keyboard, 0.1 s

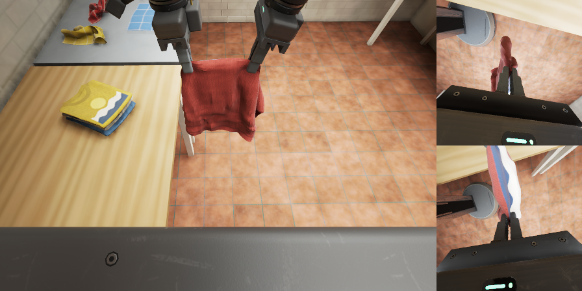R 72 291 363, -24 97 1, 0 -1 100, 6. L -65 292 363, 10 99 0, 1 0 100, 6. Base. Head 0 60. Camera 638, 0 87 50, 100 0 0

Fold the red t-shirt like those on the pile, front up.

R> a1 x1 L> x1 B 0 0 -0.7
